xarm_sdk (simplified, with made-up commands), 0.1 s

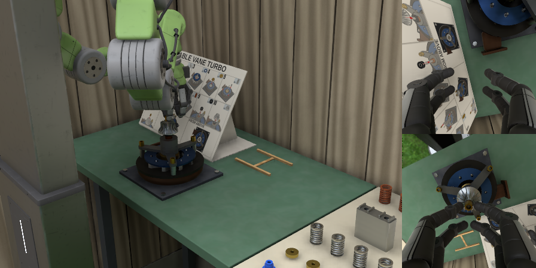R 324 58 193, 0 -1 -100, 33 94 -1, 17, tips 19 -17 147, 18 16 146, -18 9 144, -18 -10 144. L 436 222 145, 0 0 -100, -97 25 0, 53, tips 18 34 147, 18 -34 147, -18 -34 146, -18 34 147. Base. Camera -534 -1170 773, 56 72 -40, 78 -62 -3
right.set_servo_cartesian([323.6, 58.2, 192.9, -179.7, 0.0, 160.8])
right.set_gripper_position(115)
right.move_thumb(18.7, -16.6, 146.6)
right.move_index(18.4, 16.5, 146.5)
right.move_middle(-18.4, 9.5, 143.7)
right.move_ring(-18.4, -9.6, 143.6)
left.set_servo_cartesian([436.4, 222.4, 145.2, 179.9, -0.1, -104.4])
left.set_gripper_position(355)
left.move_thumb(18.5, 34.4, 146.6)
left.move_index(18.4, -34.3, 146.5)
left.move_middle(-18.4, -34.4, 146.4)
left.move_ring(-18.4, 34.2, 146.6)
base.move(0.0, 0.0, 0.0)

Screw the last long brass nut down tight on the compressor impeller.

right.set_servo_cartesian([323.8, 68.0, 192.4, -180.1, 0.3, 191.8])
right.set_gripper_position(126)
right.move_thumb(18.7, -17.1, 146.8)
right.move_index(18.4, 17.3, 146.5)
right.move_middle(-18.4, 14.5, 145.8)
right.move_ring(-18.4, -14.6, 145.6)
left.set_servo_cartesian([436.1, 222.4, 145.0, 179.9, -0.1, -104.4])
left.set_gripper_position(356)
left.move_thumb(18.4, 34.5, 146.5)
left.move_index(18.4, -34.0, 146.4)
left.move_middle(-18.4, -34.0, 146.7)
left.move_ring(-18.4, 33.7, 146.7)
base.move(0.2, -0.2, 0.0)
